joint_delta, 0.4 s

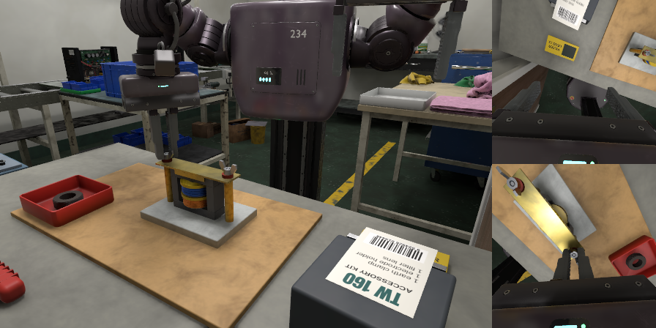R joints 130 24 -119 100 -73 33 116, 483 -108 115, 0 0 -100, 71 -71 0, 11. L joints 160 28 -138 101 -78 55 142, 451 210 251, 0 0 -100, 0 -100 0, 110. Torso joints 573. Base. Camera 916 186 288, -88 -32 -36, -34 94 -1

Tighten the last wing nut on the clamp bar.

R499500502499498500513540 L500501500501500500500500 B500500500
